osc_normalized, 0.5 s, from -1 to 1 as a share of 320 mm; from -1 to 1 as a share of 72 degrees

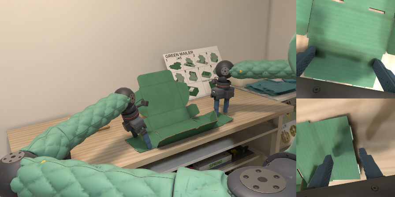R 758 -328 34, 0 8 -100, 0 -100 -8, 50. L 757 121 17, 0 -31 -95, -100 0 0, 110. Base. Camera -189 614 566, 82 -47 -33, -51 -86 -5

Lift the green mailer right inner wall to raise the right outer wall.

[-0.002, -0.095, 0.013, -0.071, 0.003, 0.000, 1.00, -0.001, 0.000, 0.001, 0.000, 0.000, 0.000, -1.00, 0.000, 0.000, 0.000]
